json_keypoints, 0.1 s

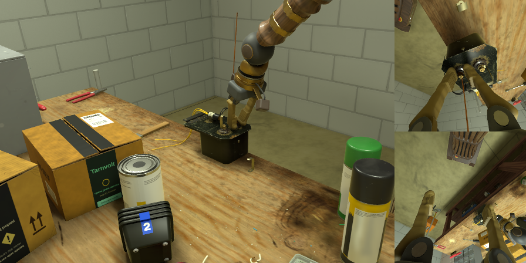R 363 22 379, 0 0 -100, 0 100 0, 100. L 561 297 98, 29 -20 -94, 56 83 0, 15. Camera 322 1119 468, 36 -83 -42, -93 -37 -6
{"right": {"points": [363.2, 22.0, 498.8, 363.1, -38.4, 379.0, 363.0, 81.6, 378.6]}, "left": {"points": [526.5, 320.9, 210.7, 571.1, 311.7, 98.3, 551.4, 282.8, 98.3]}}

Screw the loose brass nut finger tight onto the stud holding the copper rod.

{"right": {"points": [362.9, 21.5, 498.7, 362.9, -38.7, 378.8, 362.8, 81.3, 378.6]}, "left": {"points": [521.8, 311.4, 212.1, 569.7, 315.5, 99.9, 551.8, 274.3, 99.7]}}
